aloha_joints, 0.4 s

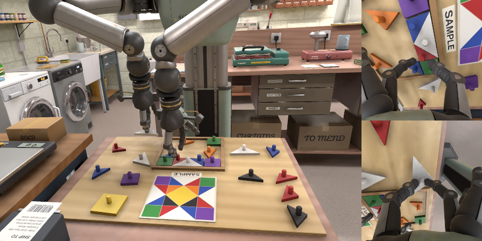R joints 88 40 -123 135 -65 -19 -7, 280 -189 875, -10 -1 -99, -99 -11 10, 9, tips 0 -15 145, 23 96 134, 0 12 147, -23 96 135. L joints 91 -4 -121 89 -61 7 -16, 419 -47 858, -10 4 -99, 94 -31 -11, 23, tips 0 22 145, 23 -101 130, 0 -19 147, -23 -102 130. Torso joints 811. Base. Camera 1147 122 1243, -91 -19 -36, -18 98 -6
[1.583, -0.070, -2.115, 1.549, -1.058, 0.124, -0.271, 0.18, 0.000, 0.022, 0.145, 0.023, -0.101, 0.130, 0.000, -0.019, 0.147, -0.023, -0.102, 0.130, 1.544, 0.698, -2.155, 2.355, -1.143, -0.328, -0.114, 0.07, 0.000, -0.015, 0.145, 0.023, 0.096, 0.134, 0.000, 0.012, 0.147, -0.023, 0.096, 0.135, 0.811, 0.000, 0.000, 0.000]

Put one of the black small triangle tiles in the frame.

[1.636, 0.082, -2.146, 1.653, -1.032, 0.121, -0.286, 0.18, 0.000, 0.021, 0.145, 0.023, -0.102, 0.130, 0.000, -0.019, 0.147, -0.023, -0.103, 0.129, 1.514, 0.637, -2.066, 2.263, -1.119, -0.278, 0.532, 0.00, 0.000, -0.013, 0.144, 0.023, 0.095, 0.135, 0.000, 0.008, 0.145, -0.023, 0.099, 0.132, 0.812, 0.000, 0.000, 0.000]
